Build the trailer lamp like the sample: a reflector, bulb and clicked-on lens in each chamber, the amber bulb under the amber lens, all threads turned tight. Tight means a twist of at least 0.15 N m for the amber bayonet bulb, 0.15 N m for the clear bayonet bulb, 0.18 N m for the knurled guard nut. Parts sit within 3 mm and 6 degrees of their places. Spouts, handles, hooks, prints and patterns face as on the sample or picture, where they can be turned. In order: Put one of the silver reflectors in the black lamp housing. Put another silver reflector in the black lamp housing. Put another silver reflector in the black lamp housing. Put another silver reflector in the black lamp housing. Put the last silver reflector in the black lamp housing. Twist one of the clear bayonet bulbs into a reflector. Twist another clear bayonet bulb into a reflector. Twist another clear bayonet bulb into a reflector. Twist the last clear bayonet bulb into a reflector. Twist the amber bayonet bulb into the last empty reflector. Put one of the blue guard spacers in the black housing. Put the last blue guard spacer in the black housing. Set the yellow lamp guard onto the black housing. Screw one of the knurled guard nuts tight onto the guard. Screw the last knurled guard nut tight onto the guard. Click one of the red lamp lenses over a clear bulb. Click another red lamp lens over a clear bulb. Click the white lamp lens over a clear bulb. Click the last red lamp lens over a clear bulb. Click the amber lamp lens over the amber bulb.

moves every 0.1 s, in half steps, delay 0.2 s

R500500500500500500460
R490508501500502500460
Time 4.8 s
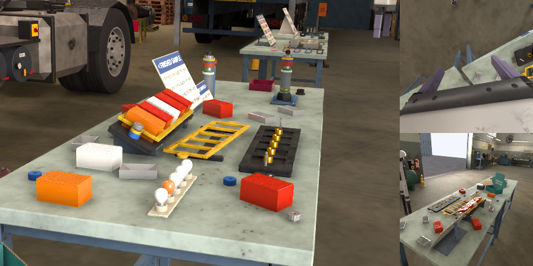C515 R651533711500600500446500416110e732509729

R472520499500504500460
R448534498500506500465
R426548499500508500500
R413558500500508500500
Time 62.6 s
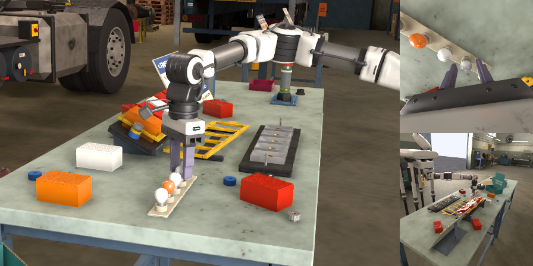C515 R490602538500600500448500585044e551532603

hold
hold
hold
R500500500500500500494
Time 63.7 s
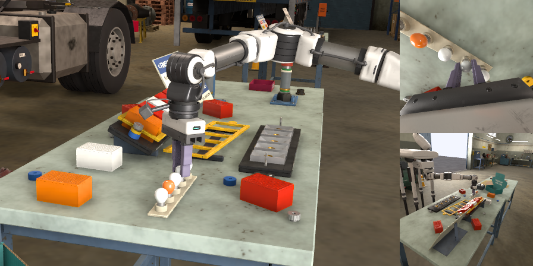C515 R490600538500600500448500585024e551531604

R538454557
R550464572
R557478583
R558486585
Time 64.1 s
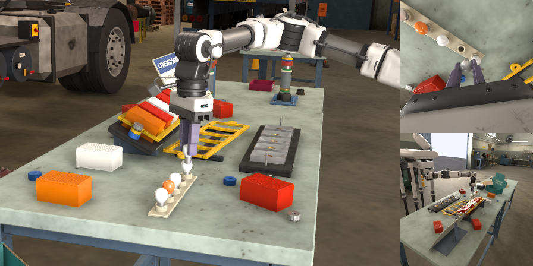C515 R494590543499600500448500585024e557524611

R560494588
R560498588
R558500585e572502569
R558500585
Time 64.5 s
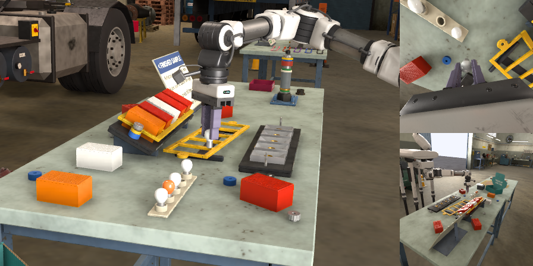C515 R508586563499600499448500585024e570520629

R558502585502500498500
R558500585
R558500585
R560502588
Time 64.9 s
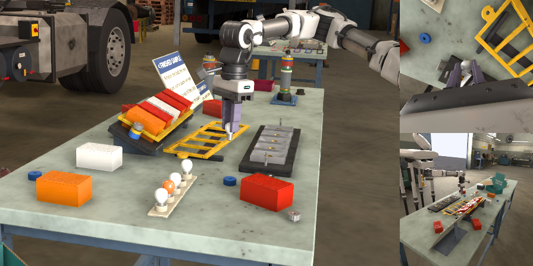C515 R521586582499600500448500585024e587520643

R558502587
R558500585
R558502585
R558504585
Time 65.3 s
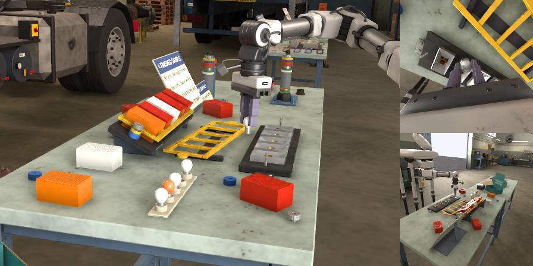C515 R534586601499600500448500585024e608521652

R558506585
R556510585
R551518576
R545524566
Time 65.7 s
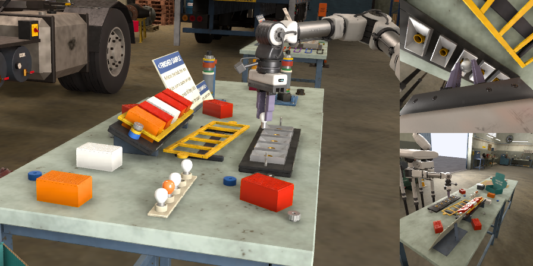C515 R547586619500600500448500585024e629523657

R533520548
R521514531
R510508515
hold
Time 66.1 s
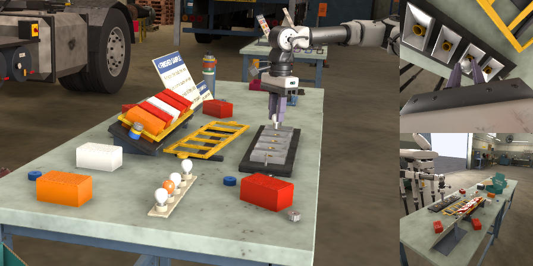C515 R556590632500600499448500585024e644526657

hold
hold
R498506500
R496512500502500498500
R498516500
